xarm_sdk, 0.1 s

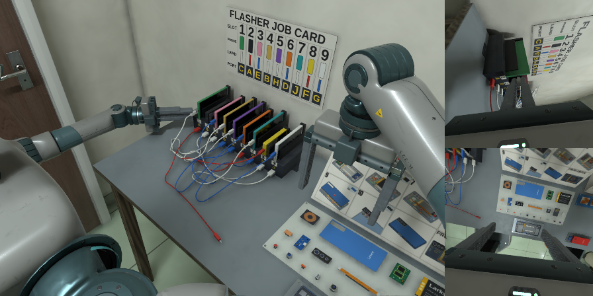R 490 -325 287, 0 0 -100, 0 -100 0, 128. L 728 312 93, 67 -74 1, -1 0 100, 12. Base. Camera 39 -425 756, 59 50 -64, 64 -77 -1
right.set_servo_cartesian([490.1, -324.6, 287.3, -180.0, 0.1, 0.0])
right.set_gripper_position(850)
left.set_servo_cartesian([728.1, 312.3, 92.9, 89.5, -0.4, 42.2])
left.set_gripper_position(78)
base.move(0.0, 0.0, 0.0)

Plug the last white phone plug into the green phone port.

right.set_servo_cartesian([490.1, -324.6, 287.2, -179.9, 0.0, 0.0])
left.set_servo_cartesian([739.3, 310.9, 92.8, 89.4, -0.3, 42.7])
left.set_gripper_position(0)
base.move(-0.1, -0.1, 0.0)
